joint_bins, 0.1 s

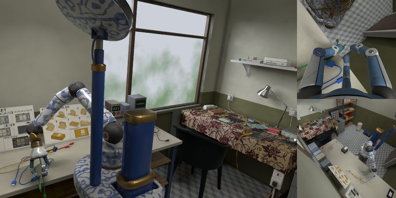R joints -14 53 39 105 -12 55 -68, 271 304 63, -50 -3 -86, -48 84 25, 24, tips 0 -20 146, 17 10 147, -18 10 146. Torso joints 528. Base. Camera -875 545 818, 75 -61 -26, -61 -79 9

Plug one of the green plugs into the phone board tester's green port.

128 128 128 129 127 127 127 42 128 128 128 128 128 128 128 128 128 128 128 128 128
